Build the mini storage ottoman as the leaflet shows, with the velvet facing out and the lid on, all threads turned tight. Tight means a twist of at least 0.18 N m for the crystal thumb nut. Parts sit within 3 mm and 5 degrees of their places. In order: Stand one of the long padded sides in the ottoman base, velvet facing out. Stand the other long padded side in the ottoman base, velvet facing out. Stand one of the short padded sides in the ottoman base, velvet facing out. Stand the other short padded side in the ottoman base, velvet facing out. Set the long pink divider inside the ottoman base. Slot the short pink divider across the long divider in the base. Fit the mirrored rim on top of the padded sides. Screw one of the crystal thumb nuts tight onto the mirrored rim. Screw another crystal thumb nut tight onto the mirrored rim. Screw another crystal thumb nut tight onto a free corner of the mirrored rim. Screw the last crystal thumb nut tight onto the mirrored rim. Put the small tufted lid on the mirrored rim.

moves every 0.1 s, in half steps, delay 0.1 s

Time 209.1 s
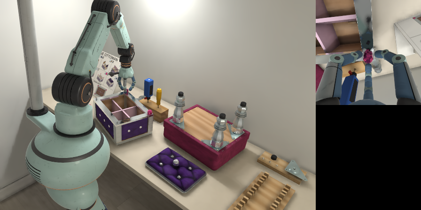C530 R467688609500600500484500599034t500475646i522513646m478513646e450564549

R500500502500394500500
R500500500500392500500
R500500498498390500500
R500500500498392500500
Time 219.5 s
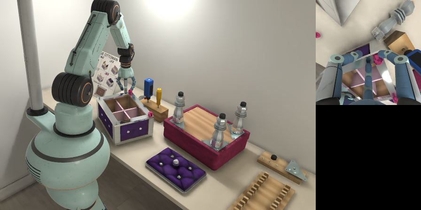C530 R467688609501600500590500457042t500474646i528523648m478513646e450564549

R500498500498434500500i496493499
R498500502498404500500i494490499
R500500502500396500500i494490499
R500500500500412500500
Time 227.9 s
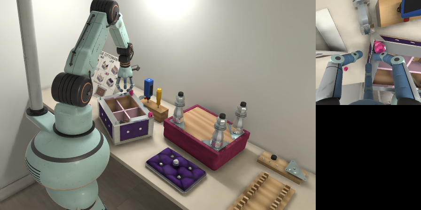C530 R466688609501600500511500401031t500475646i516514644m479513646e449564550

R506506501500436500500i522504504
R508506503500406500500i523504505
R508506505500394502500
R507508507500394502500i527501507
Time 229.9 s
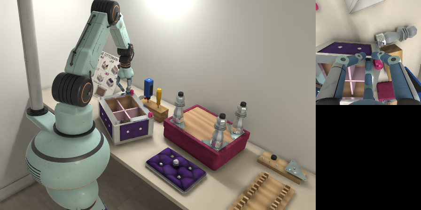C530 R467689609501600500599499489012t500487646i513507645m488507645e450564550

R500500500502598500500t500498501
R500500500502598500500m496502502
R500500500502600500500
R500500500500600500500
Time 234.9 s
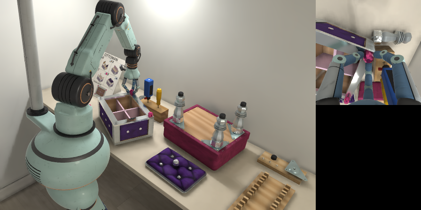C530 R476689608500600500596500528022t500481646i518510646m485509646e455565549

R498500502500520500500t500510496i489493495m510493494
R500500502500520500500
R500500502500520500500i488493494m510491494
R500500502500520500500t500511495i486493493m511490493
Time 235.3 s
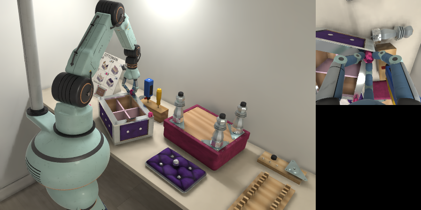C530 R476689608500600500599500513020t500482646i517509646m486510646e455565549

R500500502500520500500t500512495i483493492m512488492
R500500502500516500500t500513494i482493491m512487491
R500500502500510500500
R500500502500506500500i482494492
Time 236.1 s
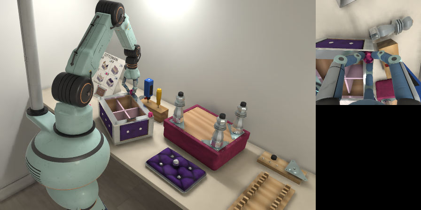C530 R476689608500600500600500496019t500482646i516507645m486511646e455565549

R500500500500506500500i483497492m511484491
R500500498500506500500
R500500498500508500500
R500500500500508500500i482498492m510483491
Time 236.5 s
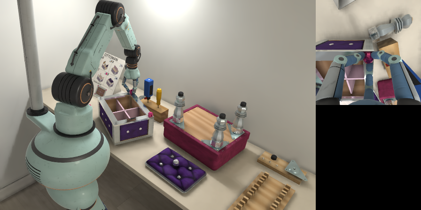C530 R476689608500600500600500491019t500482646i516507645m487511646e455565549

R500500500500508500500
Ri482499492m509482492
hold
hold
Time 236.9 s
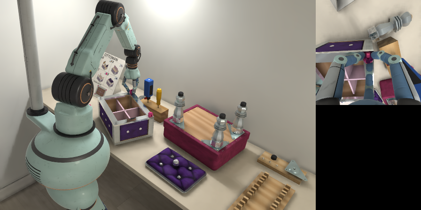C530 R476689608500600500599500487020t500482646i516508645m487512646e455565549

R498498498t500507497i491499496m506493496
Rt500499500i500499500m501500500
R500496498t500498500i502501500m498501500
R500492500t500496500i503502500m496501500
R498476500500498500500t500491500i507505500m490503500
R492460501500494500500i507506500m491502500
R480456500500482500500m493501501
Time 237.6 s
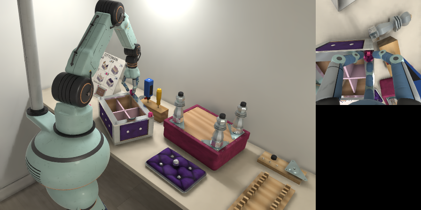C530 R475685608500600500599500488033t500475646i521511646m481514646e454562547

R468466501500468500500i502503501
R456480502500456500500
R446494503498448500500m499500500
R440498503500442500500
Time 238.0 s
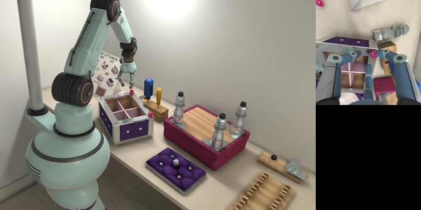C530 R467679608500600500599500515041t500471646i525515647m476515647e448558545

R434500502500436500500
R434500502500436500500
R433500504500436500500
R433500504500436500500
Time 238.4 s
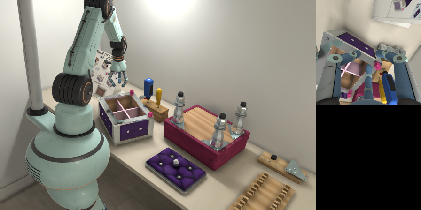C530 R453679609500600500580500559041t500471646i525515647m475515647e441557545

R434500502500436500500
R434500502498436502500
R435500504498438502500
R435502504500436500500
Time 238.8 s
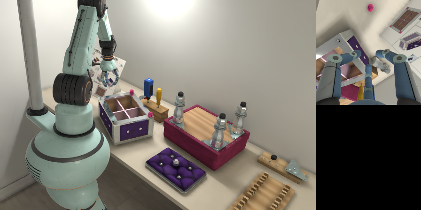C530 R438679610500600500543500590041t500471646i525515647m475515647e434557546

R436500502500436500500
R434500502500436500500
R433500504500438502500
R435500504500438502500
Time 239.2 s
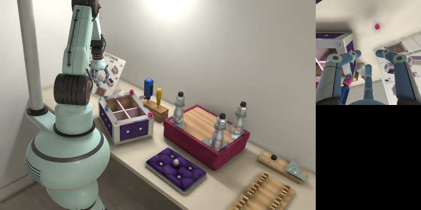C530 R423679611501600500495500600041t500471646i525515647m475515647e427557547

R440502503500440500500
R448514502500450500500
R458530500500460500500
R474552502500474500500
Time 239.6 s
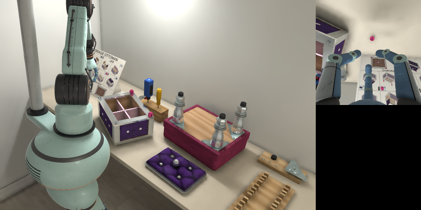C530 R411681611500600500455500589041t500471646i525515647m475515647e421560549

R486574501500486502500
R496588502
R500592500500500500500
R500574500
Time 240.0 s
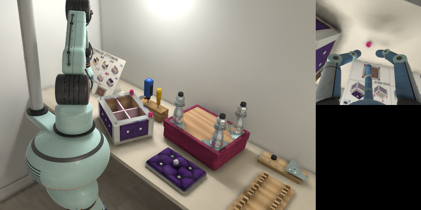C530 R408698611500600500446500584041t500471646i525515647m475515647e419570557

R500548500
R500524500
hold
R500500500
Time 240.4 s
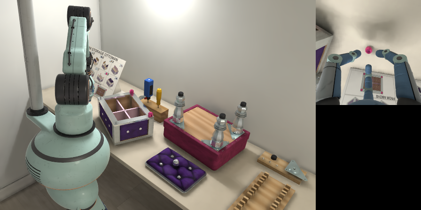C530 R408707611500600500446500584041t500471646i525515647m475515647e418575560

hold
R500502500
R502518502
R503536506
R503548506
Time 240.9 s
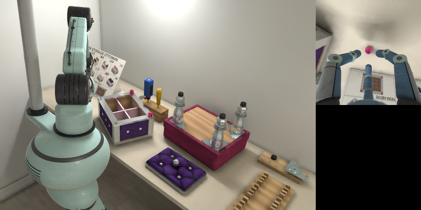C530 R408710612500600500447500584041t500471646i525515647m475515647e418578562

R501552506
R502546504
R500534502
R500518500
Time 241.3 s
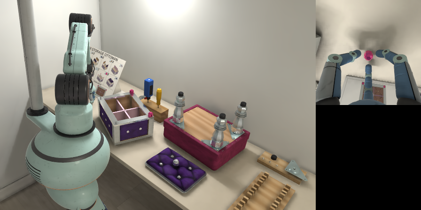C530 R409720613500600500446501584041t500471646i525515647m475515647e418586566

hold
hold
hold
Rt500511500i490494500m510494500
hold
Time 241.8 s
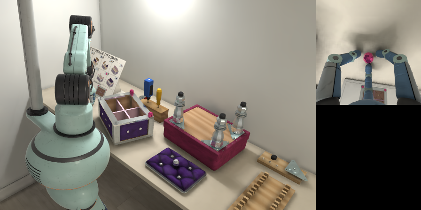C530 R409722613500600500447500584041t500472646i525515647m475515647e418586566

Rt500511500i490494500m510494500
Rt500503499i494496498m505497498
Rt500507496i489493494m510494494
Rt500512494i484490490m515491491
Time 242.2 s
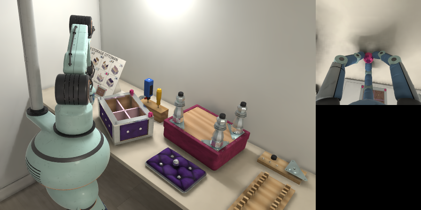C530 R409722613500600500447500584022t500481647i516510647m484510647e418586566

Rt500513494
hold
hold
R500478498
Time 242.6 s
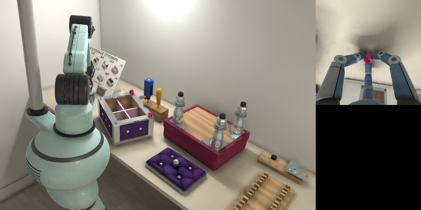C530 R409722613500600500447500584020t500482646i515509646m485509646e418586566

R500450498
R500420500
R500400500
R500388500
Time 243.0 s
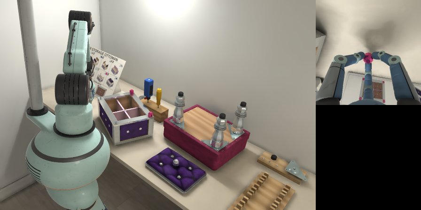C530 R409709613500600500447500585020t500482646i515509646m485509646e419574560

R500386498500498500500
R502400496500494500500
R504416496500490500500
R509444491498476500500
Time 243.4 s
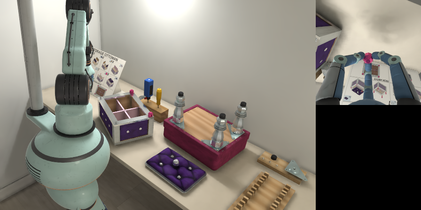C530 R409685612500600501444499583020t500482646i515509646m485509646e421560549

R513466485498462500500
R520484482498450500500
R522496478500442500500
R524502476500436500500i486490491
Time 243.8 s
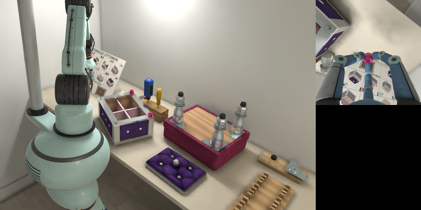C530 R412679609500600500421500561020t500482646i515509646m485509646e423556545

R526500474498432498500
R526500472498430498500
R524500472500430500500
R524500472500430500500
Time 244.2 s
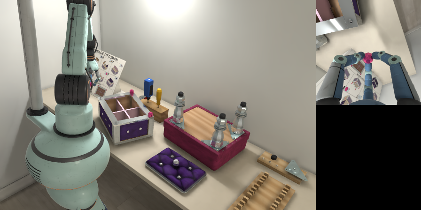C530 R418679603500600500401500514020t500482646i516509646m485509646e426553542

R526500472500430500500
R526500474500428500500
R524500474498430498500
R524500474500430498500
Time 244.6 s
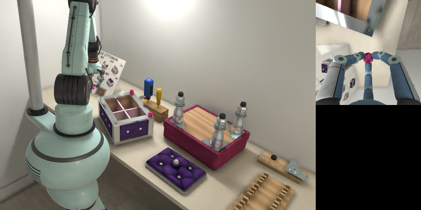C530 R424679597500600500408500461020t500482646i516509646m485509646e429550539

R526500472500430500500
R526500472498430500500i486489492m513492493
R524500474500432500500
R522502478500440500500
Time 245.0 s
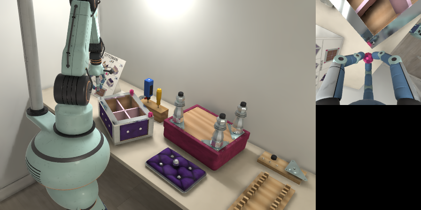C530 R429679591500600500441500419020t500482646i516509646m485509646e432548536

R518504481500452498500
R511514489500468498500
R505524492500482500500
R502518496
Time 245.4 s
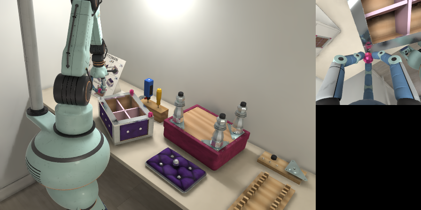C530 R432681587500600500469500405020t500481646i516509646m485509646e433548536

hold
R500500500
hold
Rt500513494m512492494
R500504500
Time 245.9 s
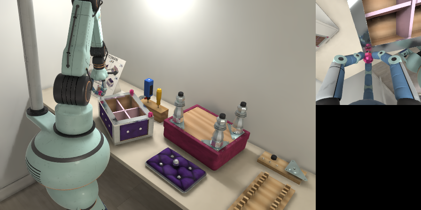C530 R433683587500600501471501404020t500481646i516509646m485509646e433548537

R500506500
R498508500
R498508502
R498508502498498500500
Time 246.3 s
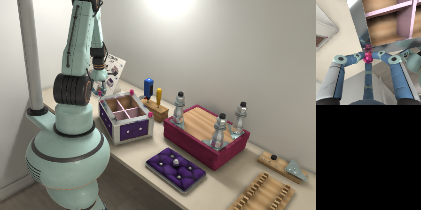C530 R432684587500600500471500404020t500482646i516509646m485509646e433549538

R500506500
R500506500500500498500
R500508500
R500508500500500500500
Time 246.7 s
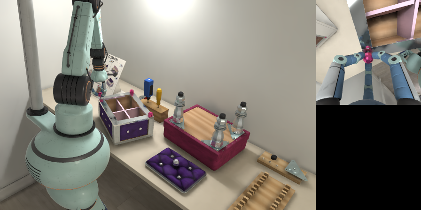C530 R432686587501600500471500404020t500482646i516509646m485509646e433550539

R500508500
R500508500
R500508500
R500508500
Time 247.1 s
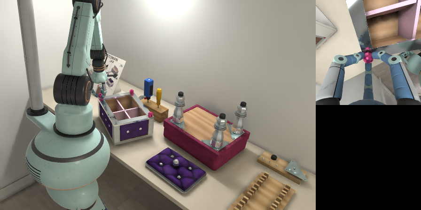C530 R432687587501600500471500404020t500482646i516509646m485509646e433551540

R500508500
R500508500
R498510500
R500500500
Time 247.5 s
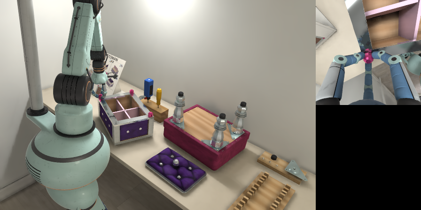C530 R433688587501600500471500404019t500482646i516508646m486508646e433552541

Rm510492494
hold
hold
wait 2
R498502500500546500500
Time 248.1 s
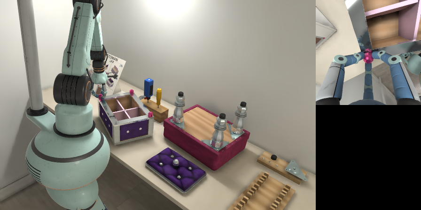C530 R433688587501600500471500404019t500482646i516508646m485508646e433552541

R498502500500590500500
R498500500500604500500
R498502500502606500500
R500502500502606500500
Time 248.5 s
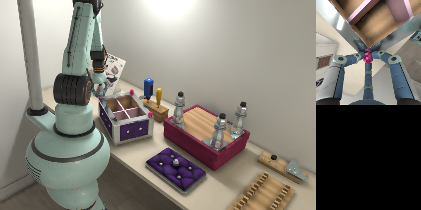C530 R432688587501600500420500440020t500481646i517508646m486508646e433552541

R500500500500608500500
R498502500500606500500
R498502498500606500500
R498500498500606502500
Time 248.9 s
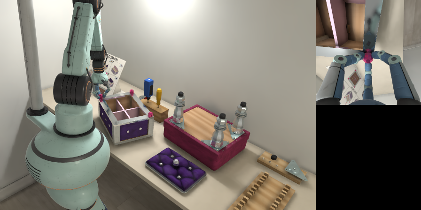C530 R433688587501600500401501517020t500481646i516508646m485508646e433552541

R498502498502606500500
R498502498502606500500
R498500498500608500500
R498502500500606500500
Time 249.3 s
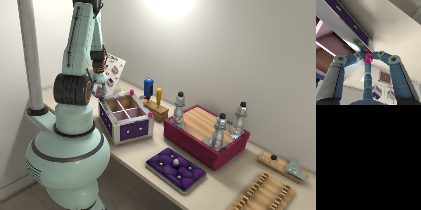C530 R433688587501600500445500584020t500481646i515508646m484508646e433552541

R498502500500604500500t501514493i487490492m513493494
R498500498502606502500
R498502498502606500500
R498502500500606500500
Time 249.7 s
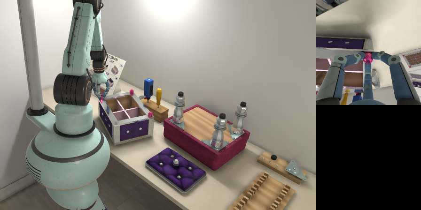C530 R433688587500600500522500597020t500482646i515509646m484509646e433552541

R498500500500606500500
R498500500502608500500
R498502500502606500500
R498502500502606500500i487488491
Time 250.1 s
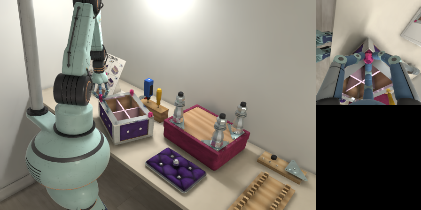C530 R433688587501600500586499551020t500483645i516510646m484509646e433552541

R498500500500606500500
R498500500500606500500
R498502502502608500500
R498500502502606500500
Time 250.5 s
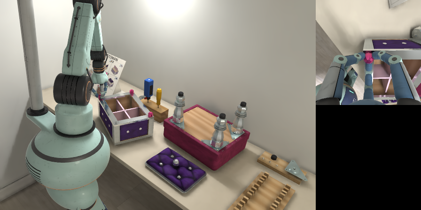C530 R433688587501600499596499472020t500483645i517509646m486510646e433552541

R498500500502606500500
R498502500502606500500
R498500502500600500500
R500500500500562500500t501512494i484490491m509490494
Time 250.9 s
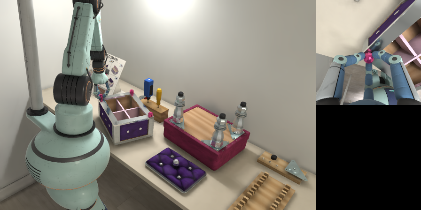C530 R432688587501600500547500412019t500483645i518508646m487510646e433552541

hold
hold
hold
R498500500500498500500t500506497i491495496m505496497
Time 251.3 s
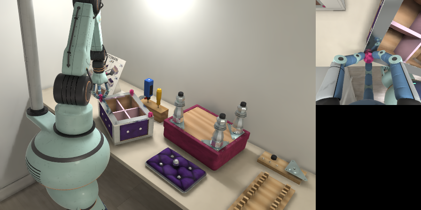C530 R433688587501600500530500405020t500482645i517508646m486509646e433552541

R498500500500488500500t500501500i500500501m501500500
R500500502500450500500t500498500i502501500m498501500
R500502502500412500500t500496500i504502500m496502500
R500502500500398500500t500496500
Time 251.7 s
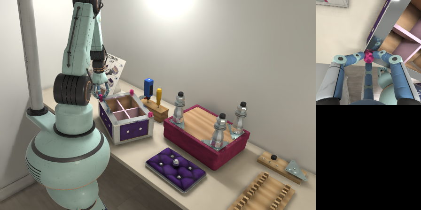C530 R432688587501600500554500416024t500481646i519510647m484510646e433552541

R500500500498394500500t500498500m498502500
R500500500498394500500t500499500m497502500
R500500500500394502500t500499500i501501499
R500500500500394502500t500498501i500501500m497501501
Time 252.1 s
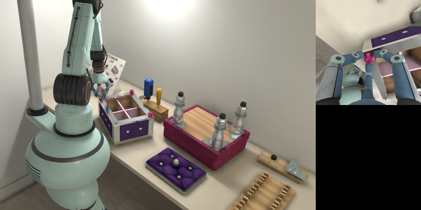C530 R432689587501600500598499481030t500477646i521511647m481512646e433552541

R500500500500392500500
R500500500498392500500
R500500500498394500500t500499500
R500500500500394500500
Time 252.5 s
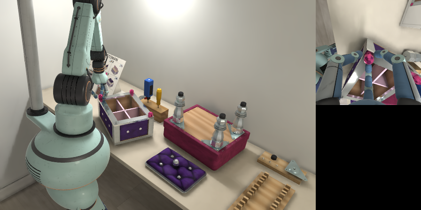C530 R432689587500600500581500559033t500476647i522512647m479513647e433552541

R500500500500394500500
R500500500500394500500
R500500500500392500500
R500500500498394500500
